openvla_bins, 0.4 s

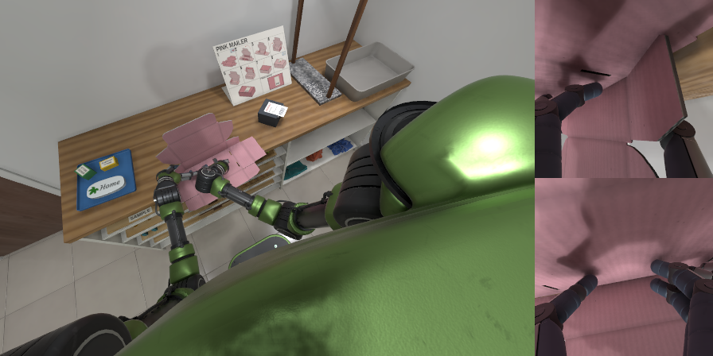R -263 -64 886, -43 -19 88, -84 43 -32, 59, tips 0 -38 146, 12 38 147, -12 37 147. L -402 -49 865, 14 -41 90, -92 -39 -3, 48, tips 0 12 148, 12 -32 146, -12 -76 146. Base. Camera 1594, 0 -43 -90

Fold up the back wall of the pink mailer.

128 128 128 128 128 128 140 128 128 128 128 128 128 128 128 128 129 130 130 124 113 143 69 128 128 128 128 128 128 128 128 128 128 128 128
